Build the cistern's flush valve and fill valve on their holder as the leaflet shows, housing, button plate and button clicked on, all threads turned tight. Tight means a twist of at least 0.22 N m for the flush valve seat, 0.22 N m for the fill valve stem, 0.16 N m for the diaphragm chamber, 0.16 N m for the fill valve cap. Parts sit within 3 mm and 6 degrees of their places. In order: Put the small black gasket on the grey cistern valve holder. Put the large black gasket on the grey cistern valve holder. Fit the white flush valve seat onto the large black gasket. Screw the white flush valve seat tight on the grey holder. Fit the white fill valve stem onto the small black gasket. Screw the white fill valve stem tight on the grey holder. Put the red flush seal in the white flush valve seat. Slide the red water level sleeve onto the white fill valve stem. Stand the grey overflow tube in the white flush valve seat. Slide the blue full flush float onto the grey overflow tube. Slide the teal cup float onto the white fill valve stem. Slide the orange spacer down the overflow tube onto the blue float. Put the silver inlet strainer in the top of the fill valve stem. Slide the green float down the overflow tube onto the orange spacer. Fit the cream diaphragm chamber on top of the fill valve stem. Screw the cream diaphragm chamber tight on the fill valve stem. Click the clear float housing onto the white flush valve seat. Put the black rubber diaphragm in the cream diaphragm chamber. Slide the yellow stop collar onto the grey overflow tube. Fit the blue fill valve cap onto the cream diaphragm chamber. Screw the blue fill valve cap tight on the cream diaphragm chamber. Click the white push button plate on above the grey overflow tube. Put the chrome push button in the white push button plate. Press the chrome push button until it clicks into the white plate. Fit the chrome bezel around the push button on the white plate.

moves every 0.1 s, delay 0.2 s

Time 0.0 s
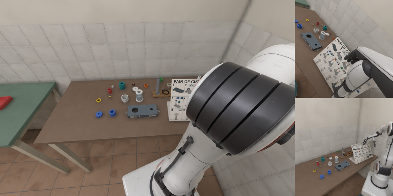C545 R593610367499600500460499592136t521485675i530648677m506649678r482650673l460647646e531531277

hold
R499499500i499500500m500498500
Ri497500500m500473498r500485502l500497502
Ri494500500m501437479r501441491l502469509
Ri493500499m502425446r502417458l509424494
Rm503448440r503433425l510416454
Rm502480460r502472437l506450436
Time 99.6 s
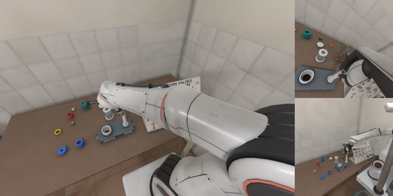C545 R465636358500600500498500600013t522548677i534583678m509583679r486557593l470555584e540533259

R499500501500544500500m499494497r500500496l501501496
R500500501500550499500t501510497i499496498m499493497r499500496
R500500501499554499500t502512496i499495498r499501496l500501497
R500500501499556499500r500501496l500501497
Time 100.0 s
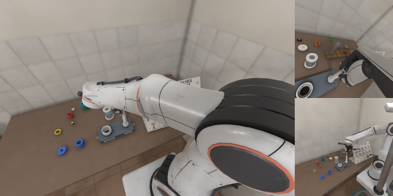C545 R464636358499600501548500587013t521549677i533583678m509584679r486557587l470556578e532531268

R501500501499556499500r500501496l500501497
R501500501499558500500r500501497l500501497
R501500501498557500500
R502500500498557500500t502511497m500493497r499502498l500501498
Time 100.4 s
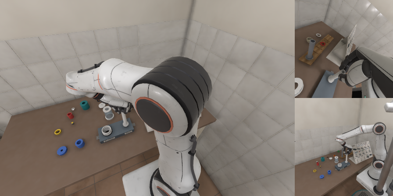C545 R464636358500600501598500522012t521549677i534583678m509584679r486558582l470558574e511533284

R502500500499557500500
R502500500499557501500
R502500500499550501500t501507498i500497499m500496498
R502500500499534501500t500501500i500499500m500499500r500499500
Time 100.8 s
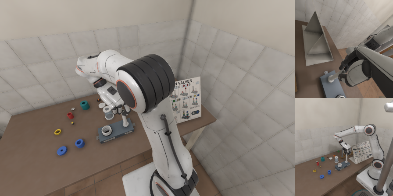C545 R464636358501600501581500441012t521549677i534583678m509583678r486560580l469559572e500539299

R501500499499510501500t500499500i500501500m500501500l500500501
R501500499499479502500t500499500i500502500m500501500
R500500499500458501500t500498500i500503500m500502500
R500499499500449500500t500498500i500503500m500503500
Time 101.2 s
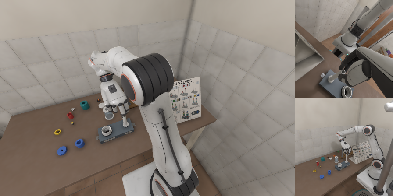C545 R464636358501600500555500417015t521548677i534583678m509585679r486559580l469559573e501541305

R500498499500448500500t500495500i500505500m500507500r500499503l501498503
R501498499500449500500m500505500r500499508l501499504
R501499499501450499500m500502499l501498507
R501499498501448499500
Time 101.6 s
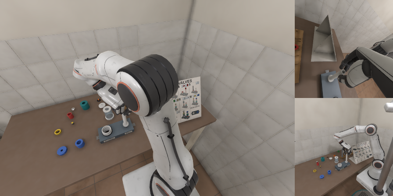C545 R464636358499600499597501476024t521544677i534588678m509590679r486558582l469558575e501538296

R501498498501449500500r500500503l500500504
R501497499500450500500r500500503l500500502
R501498499500450500500r500500503l501500502
R501499499501449500500t500501500r500500503l501500502
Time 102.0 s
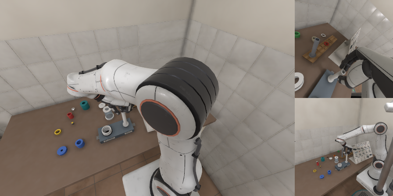C545 R464636358500600499586500551027t521542677i534590678m509591678r486557589l469557581e513533283

R502499498501450501500t500506500i500495500m500496500r500500503l501499503
R502498498501453501500
R502498499501459501500t500506500i500495500m500495500
R501498500501475502500t500506500i500495500m500495500
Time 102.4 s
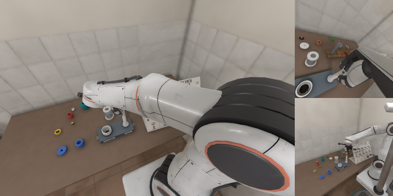C545 R464637358501600499528501596021t521546677i534587678m509588678r486557593l470556584e531531268

R501498501501491502500t500500499i500495500m500495500
R501499501501499501500t500503499i499499500m500499500
Rt500508498i499498499m500499499r500500499l500500498
R500499500500503501500t501512497i499497498m500498498r500500496l501500496
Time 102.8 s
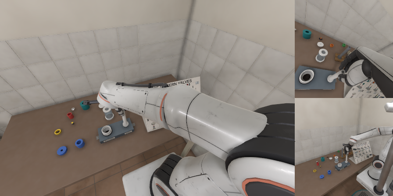C545 R465636358501600500497500600015t521547677i534582679m509584678r486557594l470556585e539533259

R500499500500518500500t501513496i499496498m499496498r500500496
R500500500500535500500r500500496l501501496
R500499501500545500500t501511497i499495499r500500496l501501496
R500499502500550499500m500495498r500500496
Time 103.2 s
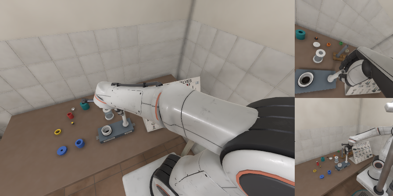C545 R464636358500600500515500599013t521550677i534583678m509585678r486557590l470556581e538533262

R500500502500554499500r500501496l500501497
R500500501499556499500r500501496l500501497
R501500501499557499500
R501500501499557499500t503512497r500501496l500501497
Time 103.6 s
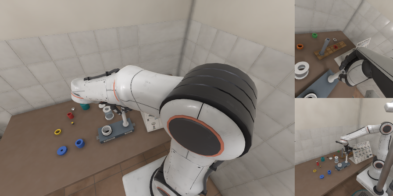C545 R465636358499600501579500561012t520549677i534582678m509584678r486558585l470557577e521531276

R502500501498558500500
R502501501498558501500
R502501501499558500500i499495498r499502499l500501499
R502501500499557500500
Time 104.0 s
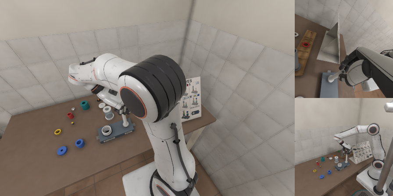C545 R464636358500600501598500480012t520550677i534583678m509584678r486558581l469559573e504536292

R502500500499550501500t502507498i499497499m500498499r500501500
R502500499499533502500t500501500i500499500m500499500r501499500l500499500
R502500499499510501500t500499500i500501500m500501500
R501500499499480501500t500498500i500502500m500501500r500499500
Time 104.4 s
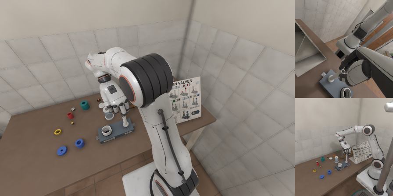C545 R464636358501600500555500417013t520550677i534583678m509585678r486560580l469559573e500541304

R500500499500458501500t501498500i500503500m500502500
R500499498500449500500t500498500i500503500m500503500
R501499498500448500500t500495500i500506500m500506500r500499503l501498503
R501499499500449500500t501496500i500505500m500504500r500499505l501499505
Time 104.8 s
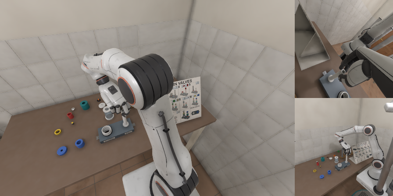C545 R464636358499600500581500441018t520547677i534586678m509586678r487559580l469558573e500540302

R501498499501449499500i500503500m500501500l501499504
R500498499501449499500r499499508l501499507
R500498499500448500500
R501498499500449500500r500500506l500499506
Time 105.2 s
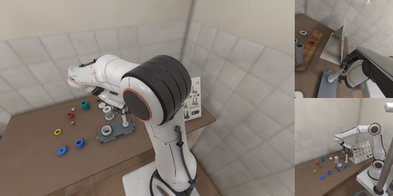C545 R464637358500600499599500515026t521543677i534591678m509590678r487557585l469557577e505535290

R502498499501450500500r500500503
R502498498501449501500
R501498498501450501500t500506500i500495500m500496501r500500501
R501498498501453501500t500507500i500494500l501500500
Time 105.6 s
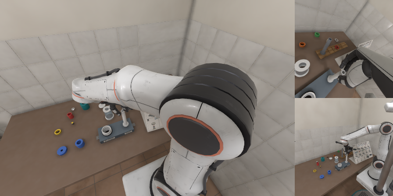C545 R464637358501600499561500579026t521543677i534591678m509590678r486557593l469555584e521531276

R502498499501458501500t500507500i500494500m500495500
R502498500501474501500t500506500i500494500m500494500
Rt500501499i500494499m500494499
Rt499504498i499498499m500498499
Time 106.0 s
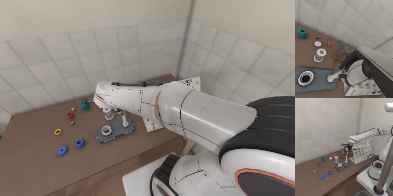C545 R464636358502600499500501600015t522548678i534584678m509585678r486557594l470555585e538533262

R501499500501500501500t500509497i499498499m500498498r500501499l500500499
R501499500t500512497i499498499m500497498r500500496l501500496
Rt500511497r500500496
R500499501500503500500t500511497i499496499m500496498r500500496l501501496
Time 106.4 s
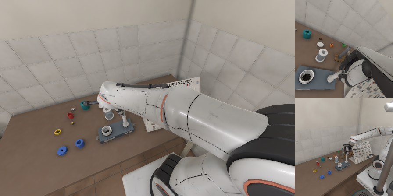C545 R465636358501600500497500600013t522549677i534583678m509584678r486557593l470555584e540533259

R500499501499519500500t500512497r500500496l501501496
R500499501500536500500i499495499m500495498r500500496
R500500502500547500500r499501496l500501497
R500500502500552500500i499496498r499501496l500501497
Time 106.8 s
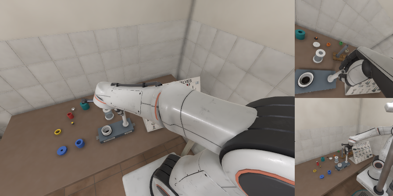C545 R464636358500600500516500599012t521550677i534583678m509584678r486557587l471556578e538533262

R501500501499554499500
R501500501499556499500r500501497l500501497
R501500501499557499500t503513496
R501500501499558499500
